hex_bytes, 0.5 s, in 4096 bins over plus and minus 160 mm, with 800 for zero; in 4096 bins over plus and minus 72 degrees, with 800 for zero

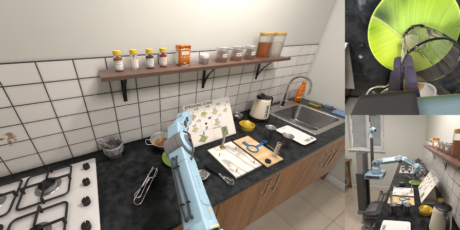R 53 654 785, -7 99 -8, -55 -11 -83, 3. Base. Camera 732, 0 48 88, 100 0 0

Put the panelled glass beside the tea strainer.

8EA8DD67F800800800FFF800800800
